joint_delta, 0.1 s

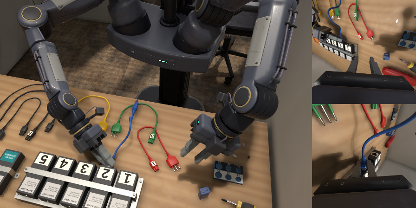R joints 21 87 52 70 -40 25 15, 627 79 37, 26 78 -57, -13 61 78, 18. L joints 22 34 1 87 14 46 -18, 556 307 156, 30 -40 -87, -18 87 -46, 34. Torso joints 538. Camera 865 348 739, -57 -26 -78, -42 91 0

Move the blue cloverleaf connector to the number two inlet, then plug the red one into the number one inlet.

R500500500499500501500514 L500499500502500499500500
